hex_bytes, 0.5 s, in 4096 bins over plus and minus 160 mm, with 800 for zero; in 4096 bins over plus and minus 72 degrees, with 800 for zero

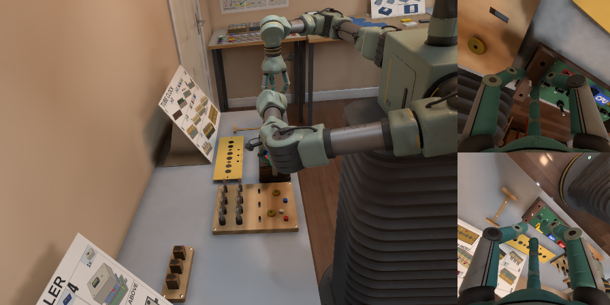R 117 532 1215, 0 100 0, 12 0 -99, 25, tips 0 -20 147, 18 10 146, -18 10 147. L 79 688 943, 0 100 -3, -83 2 56, 25, tips 0 20 145, 21 -11 147, -16 -7 145. Base. Camera 732, -6 54 84, 99 11 0

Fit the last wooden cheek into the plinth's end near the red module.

800800800800800800D3980080080080080080080080080080680A806800800800B6A80088C8258907B38217747AD822800800800
